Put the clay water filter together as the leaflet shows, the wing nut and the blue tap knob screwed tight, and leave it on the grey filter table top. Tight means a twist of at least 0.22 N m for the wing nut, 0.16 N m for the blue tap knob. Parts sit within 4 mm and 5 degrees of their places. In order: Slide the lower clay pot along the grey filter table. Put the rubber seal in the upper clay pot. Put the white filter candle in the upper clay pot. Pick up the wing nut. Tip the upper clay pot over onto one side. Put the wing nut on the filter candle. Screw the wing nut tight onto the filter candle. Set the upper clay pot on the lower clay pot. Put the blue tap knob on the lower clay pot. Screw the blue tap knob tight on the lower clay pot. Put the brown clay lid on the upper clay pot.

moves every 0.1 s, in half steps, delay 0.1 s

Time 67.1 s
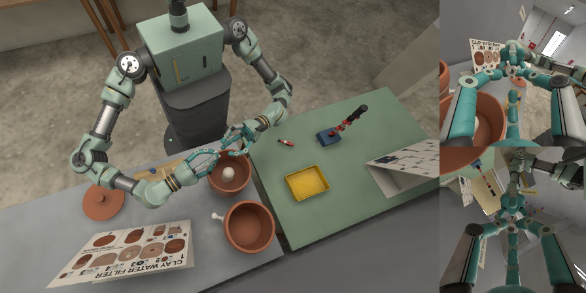C568 R500672309580500560466418545019t500482647i513507646m484510647e390676305 L512672318420500440466417545042t500529647i525485646m475486646e582707410

hold
R500498503
Rt499513494i488495494
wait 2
Rt499513493m516487490 L496496498491498495500
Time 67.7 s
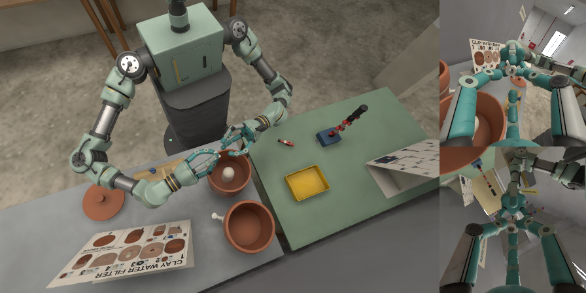C568 R500672309581500559466418546019t500482647i513508646m484510647e389676305 L512672318420500440466417545042t500529647i525485646m475486646e582707410

Rt499514494i487494494m517487490 L492496493480496488500
Rt499514493i487494493 L485494487474494483500
Rt499514493 L478494482474494483500
L474494480482496486500
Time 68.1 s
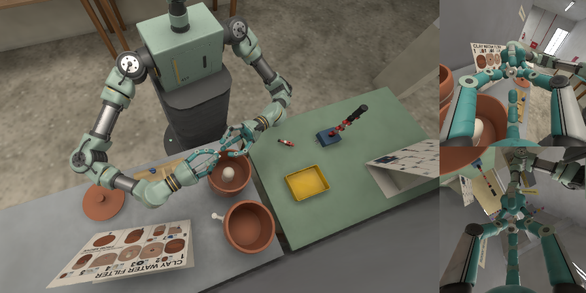C568 R500672309581500559466418546019t500482646i513508646m484510647e389676305 L511672317421500439461423551042t500529647i525485646m475486646e581707409

L473496478t500496500i497502500m504502500
L475498481t500495500
L478498484t500495500i497503500m504502500
L484496492t500495500i497502500m504502500
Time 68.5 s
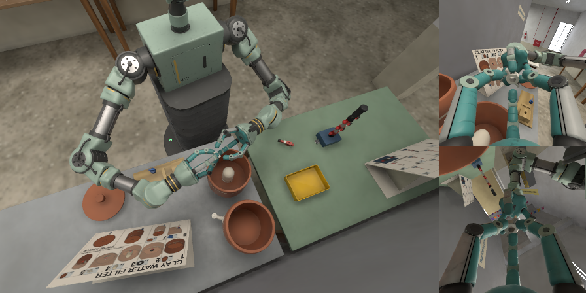C568 R500672309581500559466418546019t500482646i513508646m484510647e389676305 L507672312422499438456430556037t500526647i523486646m477487647e579707404

L493496498t500495500i496502500m504502500
Lt500495500i496502500m504502500
Lt500495500i496502500m504502500
Rt499513494m518486489 Lt500495500i496503500m500500499
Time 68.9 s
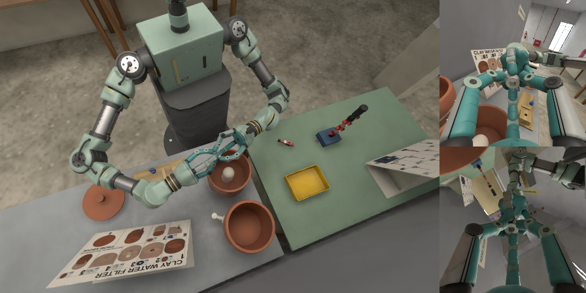C568 R500672309581500559466418545019t500482646i513508646m484510647e389676305 L505672311422499438456430556027t500520647i519488646m481489647e578707402

Lt500499500i496503500
Rt499513494 Li496503500
Rt499513493 Li495504499
Rt499513493 Li495504499m499500500
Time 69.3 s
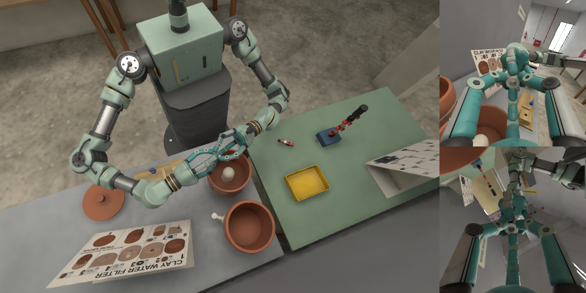C568 R500672309581500559466418546019t500482646i513508646m484510647e389676305 L505672311422499438456430556025t500519647i516489647m480489646e578707402

Rt499513493 Li494504499
Rt499513494 Li495504499
Li494505499m500499500
Rt499507497i493497497m509493495 Lt500498499i498503498
Rt500500499i499500500m500499500 Lt500493497i492506495m506503498
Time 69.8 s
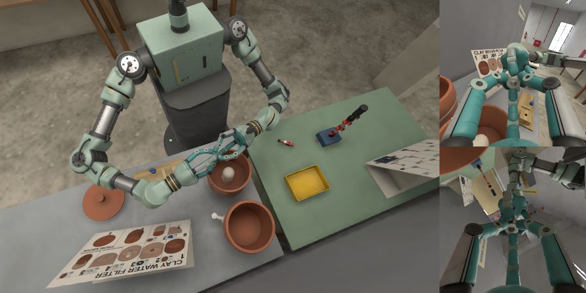C568 R500672309581500559466418546019t500482646i513508646m484510647e389676305 L505672311422499438456430556023t500519647i513490648m480489646e578707402

Rt500498500i501501500m499500500 Lt500489495i486510491m512507495
Rt500497500i502501500m497501500 Lt500486494i482512489m516509492
Rt500497500i503502500m496501500
Rt500492500i509505499m492503499
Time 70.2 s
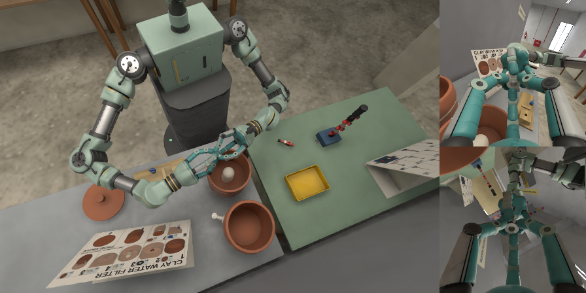C568 R500673309581500559466418546023t500480646i515509647m483512648e389676305 L505672311422499438456430556019t500516646i512492647m481489646e578707402

Ri510506499m490504499 Lt500488494
Ri508505500m490503499
Rm494501499
Rm500499500
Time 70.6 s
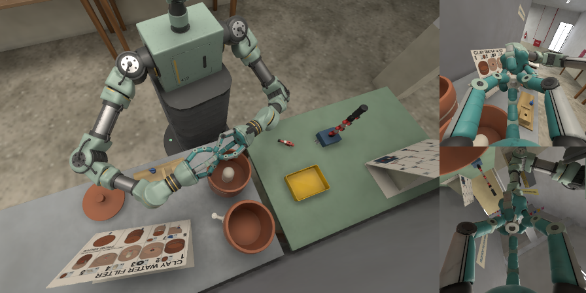C568 R500672309581500559466418546041t500472646i524514646m474515646e389676305 L505672311422499438456430556019t500516646i512492647m482489645e578707402

hold
Rt500499501
hold
Rm501500500
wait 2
R485498491 L514498515
R471496479500500503500t500502499i498499500m502499500 L529494528
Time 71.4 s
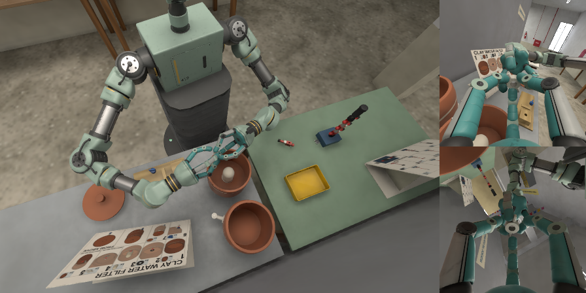C568 R500672309581500559466418546043t500471647i525515647m474515646e389676305 L505672311422499438456430556019t500516646i512492647m482489645e578707402

R462496471497500515500t500505499i495497499m504498499 L548482541
R472496474494500535500t500502500i498499500m502499500 L559464553
R504506489488504560500t500504499i495497499m505497499 L573450564i483509490m514509493
R542516505485508581500t500499500i501501500m500500501 L586440575
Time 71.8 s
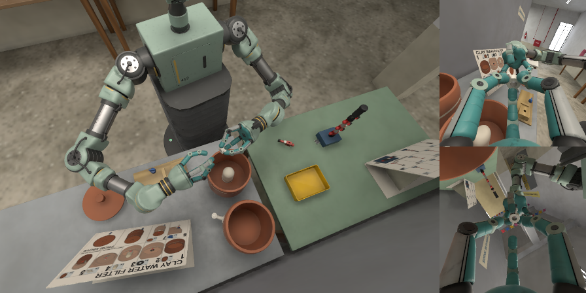C568 R495673304580506559472416546036t500474646i522513646m477513646e387672305 L511670316422499438456430556019t500516646i512492647m482489645e582706408

R577528521482514593500 L595442583
R597534530480520597500 L601446586
R607542536477528597500 L603454589
R612548542474534597500 L603458589
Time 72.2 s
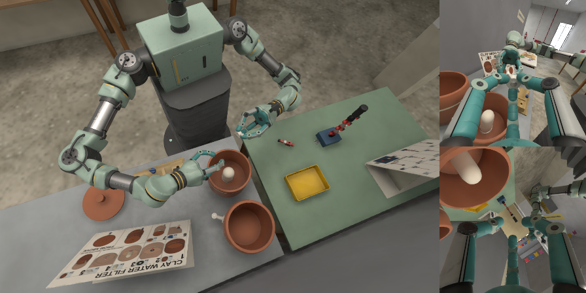C568 R504678306570549552517418554037t500473646i523514646m477513647e397655298 L527660329422500437455430556019t500516646i512492647m481489645e592699421

R616554544469540593500 L602464591
R617560546465542591500 L599468587
R614566545459544588500 L593472582
R605568543458544579500 L582478573
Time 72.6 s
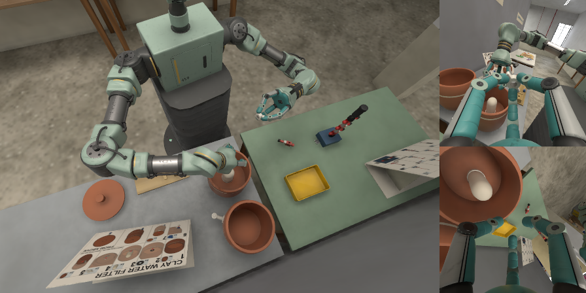C568 R523689312540587530566450556037t500473646i523514646m477513647e429634296 L544654344422500437455430556019t500516646i512492647m481489645e597694438

R577562534461538564500 L560484554
R549550523469530545500 L536490536
R520530512481518525500 L512492516
hold
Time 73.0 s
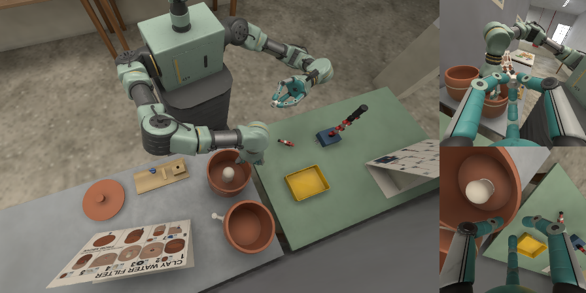C568 R537700317504600504590494544037t500473646i523514646m477513647e466625308 L557652354422499438456430556019t500516646i512492647m481489645e598691449

hold
hold
hold
R500498503 L500498503
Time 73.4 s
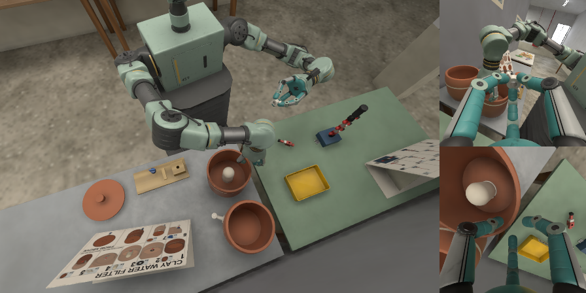C568 R538702317500600500591500541037t500473646i523514646m477513647e470624311 L557651354422499438456430556019t500516646i512492647m481489645e599690450

hold
hold
hold
hold
R494498499 L494498499
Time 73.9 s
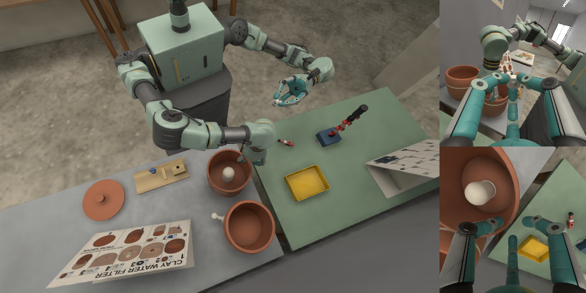C568 R538702317500600500591500541037t500473646i523514646m477513647e470625311 L557651355422499438456430556019t500516646i512492647m481489645e599690450

R493500501 L494498499
hold
hold
hold
R497514500 L496496501
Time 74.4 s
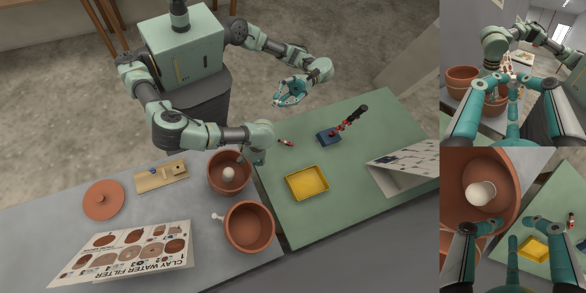C568 R538702317500600500591500541037t500473646i523514646m477513647e470625311 L557651354422499438456430556019t500516646i512492647m481489645e599690450

R497534500
R496556501
R496568501t500503500i497498500m504498499 Lm515509492
R496564501t500504500m505497499
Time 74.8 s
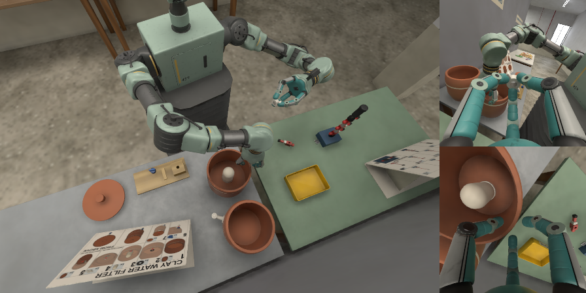C568 R538709317500600500591500541037t500473646i523514646m477513647e470628310 L557651354422499438456430556019t500516646i512492647m481489645e599690449

R497554502t500504500i497498500m505497500
R498532501t500504500i496498500m504498500 Lt500490496i486508493m513508494
Rt500504500i496498500m504498500 Lt500492497i489507494m510506495
Rt500504500i496498500m504498500
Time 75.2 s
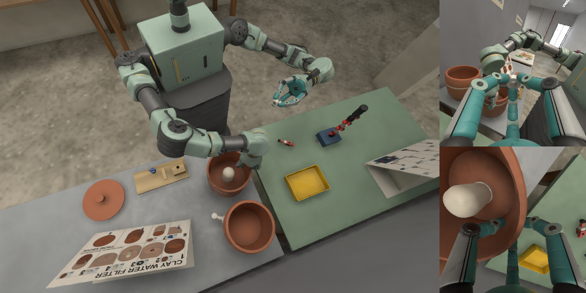C568 R538718317500600500591500541027t500478646i519512646m483510647e471634309 L557651354422499438456430556019t500516646i512492647m481489645e599690449

R496498501t500504500i496497500m504498500 Lt500492496
Rt500504500i496497500m504498500 Li488506494
Rt500504500m504497500
Rt500504500i496498500m500499500
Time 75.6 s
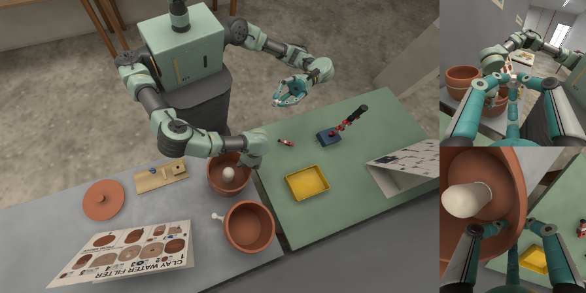C568 R538718317500600500591500541018t500483646i515509647m486509647e471635309 L557651354422499438456430556019t500517646i512492647m481489645e599690449

Rt500504500i501500500
Rt500504500i501500500
Rt500504501
Rt500504501
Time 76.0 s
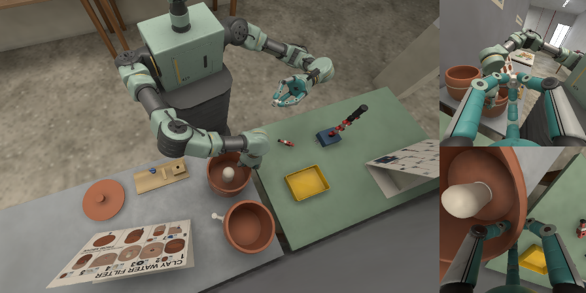C568 R538718317500600500591500541015t500488646i515509647m486509647e471635309 L557651354422499438456430556019t500517646i512492647m481489645e599690449

Rt500505497i493495496m508495496
Rt500517489i477486485m523485484
Rt500527479i465479470m535478469
Rt500530476i466478468m534477466
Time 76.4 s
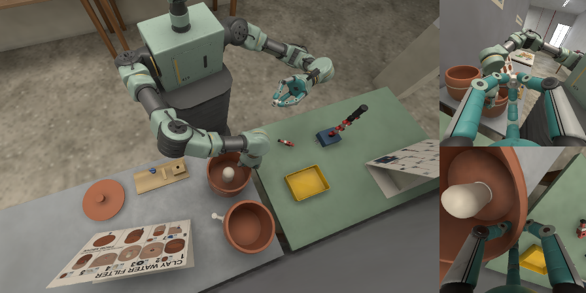C568 R538718317500600500591500541005t500490646i508508644m493508644e471635309 L557651354422499438456430556019t500517646i512492647m481489645e599690449

R494492499t500530476i474478474m527477472
R485478497504500492500i478478477m524477474
R473464491506500482500t500530476i479477477m524476473
R455446482512500470500t500531476i479476477
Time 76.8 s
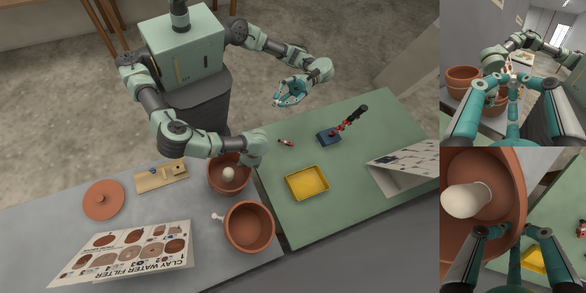C568 R537717317502600501591498541002t500491645i503508642m496508643e471635309 L557651354422499438456430556019t500517646i512492647m481489645e599690449

R442436474514500463500 L493496501500500500500
R433432469518500458500t500530477i480476478m523475474
R427436468519500457500
R426442467519500457500 L497498502
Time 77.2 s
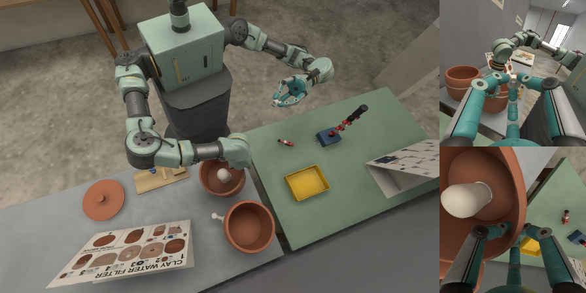C568 R529709313522597510589476540002t500490645i503508642m496508643e451633300 L557651354422499438456430556019t500517646i512492647m481489645e599690449

R423450466519500457500t500531475i482476478m522475474
R419452465519500457500
R416458464519500457500t500532475i483476479m521476475
R415466463519500457500
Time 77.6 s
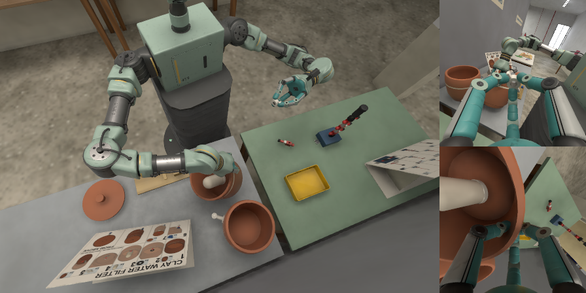C568 R517701308545587520579451536001t500488646i503506642m497506643e424639295 L557651354422499438456430556019t500517646i512492647m481489645e598691450

R416472464519500457500i475481473m527481470
R416480464519500457500i476482474
R416484464519500457500
R416488464519500457500i475482473
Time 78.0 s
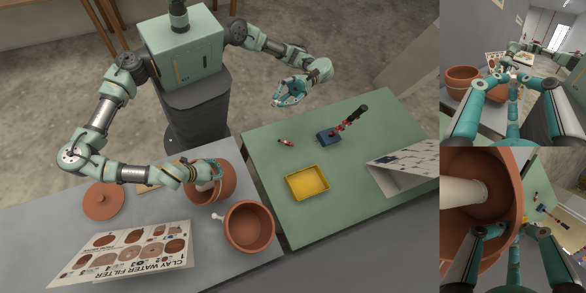C568 R503698302565570530564429529001t500488646i503505642m496505643e399650297 L556651354422499438456430556019t500517646i512492647m481489645e598691450

R415490463518502458500
R414494465518500458500
R414498465519500457500
R414506465519500457500
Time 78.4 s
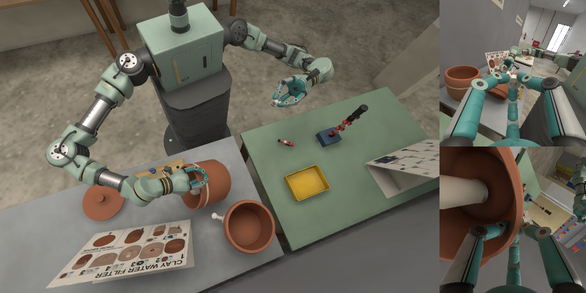C568 R490697295579549536545413520001t500488646i503505642m496505643e381660305 L556651354422499438456430556019t500517646i512492647m481489645e598691450

R417510466519500457500
R424514468516500459500
R433516473516500462500
R440518476514502466500
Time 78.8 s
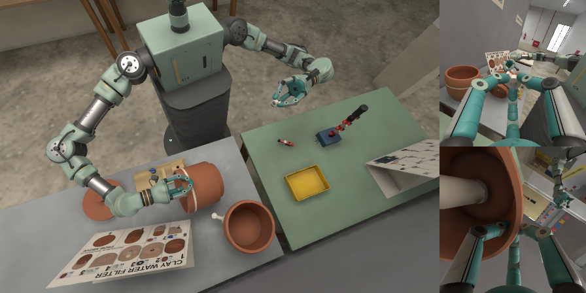C568 R476700290588525540523403510001t500488646i503505641m496505643e373669312 L556651354422499438456430556019t500517646i512492647m481489645e598691450

R446518479513502467500
R454518483512500470500
R462516487511500476500
R475510491508500484500
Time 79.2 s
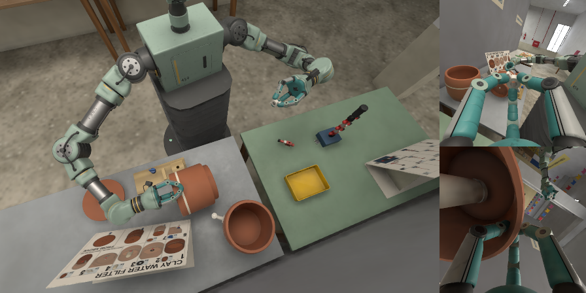C568 R468704286591506541505400503000t500487646i503505641m496505643e372676314 L556651354422499438456430556019t500517646i512492647m481489645e598691450

Rt500527482i480486481m522485479
R497496502t500510495i492495495m508494494
Rt500499500i501500500m499500500
Rt500498500i502501500m498501500
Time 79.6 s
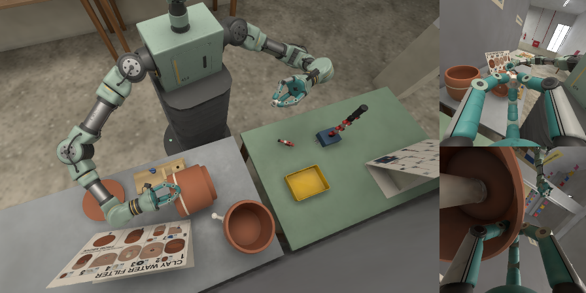C568 R465705284591500540500400500001t500486646i503505642m496505643e373679315 L556651354422499438456430556019t500517646i512492647m481489645e598691450

Rt500498499i503502500m497502500
Rt500498499i503503500m497503500
Rt500491499i512506503m489506502
Rt500489500i513506504m488506503
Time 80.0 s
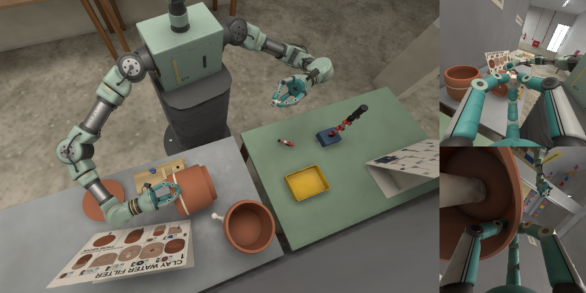C568 R465704285591500540500400500010t500482646i507507642m492507643e373679315 L556651354422499438456430556019t500517646i512492647m481489645e598691450

Rt500492500i513504503m488505502
Rt500498500i508502502m493503501
Rt500501500i505501501m496501501
hold
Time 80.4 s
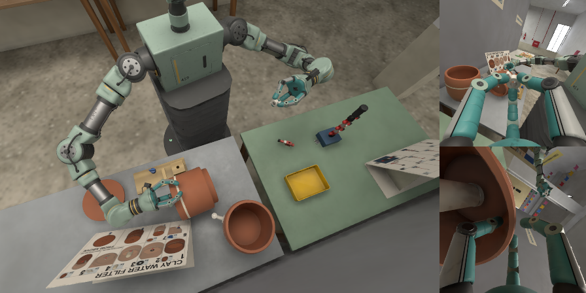C568 R465704285591500540500400500034t500473646i520512646m480513646e374679315 L556651354422499438456430556019t500517646i512492647m481489645e598691450

Rm498500501
hold
hold
hold
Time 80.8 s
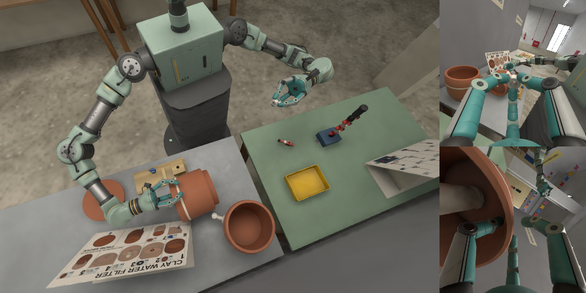C568 R465704285591500540500400500035t500474646i522513646m478513647e374679315 L556651354422499438456430556019t500517646i512492647m481489645e598691450

hold
R502496503
hold
hold
